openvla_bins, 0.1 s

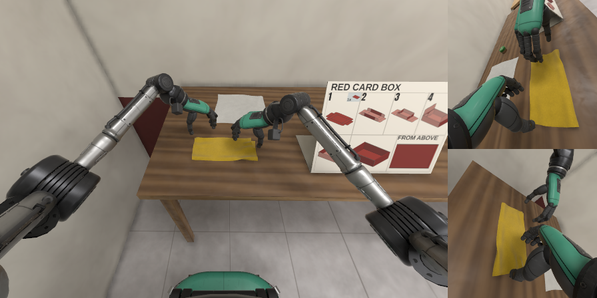R 84 -29 605, 2 58 82, -90 -35 27, 72, tips 15 3 124, 21 90 125, 4 90 125, -12 91 121, -27 93 108. L -82 -79 646, 0 66 75, -90 32 -28, 72, tips 15 -3 124, 21 -90 125, 4 -90 125, -12 -91 121, -28 -93 108. Base. Head 0 42. Camera 1306, 0 -66 -75

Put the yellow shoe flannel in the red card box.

126 130 126 130 122 120 191 128 128 128 128 128 128 128 128 128 128 128 128 128 128 128 130 128 128 128 134 135 190 128 128 128 128 128 128 128 128 128 128 128 128 128 128 128 128 128 128 128 128
